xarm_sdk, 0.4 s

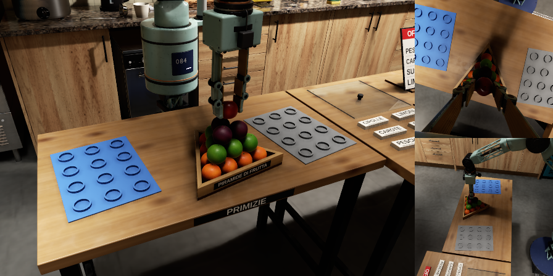R 922 -306 201, 0 0 -100, 0 100 0, 52. Base. Camera 1545 -790 591, -70 47 -53, 55 84 2
arm.set_servo_cartesian([921.6, -305.8, 201.4, 179.8, 0.1, -179.9])
arm.set_gripper_position(252)
base.move(0.0, 0.0, 0.0)

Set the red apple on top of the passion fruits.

arm.set_servo_cartesian([921.6, -305.3, 183.3, 180.0, 0.1, -179.9])
arm.set_gripper_position(243)
base.move(0.1, 0.1, 0.0)
